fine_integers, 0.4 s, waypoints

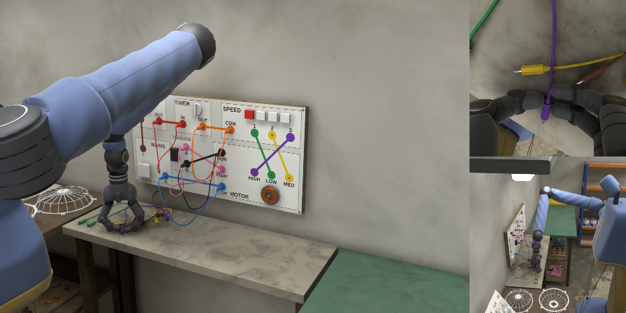R 664 120 822, 1 0 -100, 60 -80 0, 8, tips 0 -16 158, 15 14 160, -15 15 159. Base. Camera -398 -933 1526, 83 48 -29, 50 -87 -1
66357,11965,82154,29791,9947,137,817,0,-1648,15801,1517,1353,15962,-1517,1484,15945,0,0,0

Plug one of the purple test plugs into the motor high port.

66239,11964,81788,29790,9960,118,872,0,-1914,15816,1517,742,16065,-1517,1586,16059,8,3,7
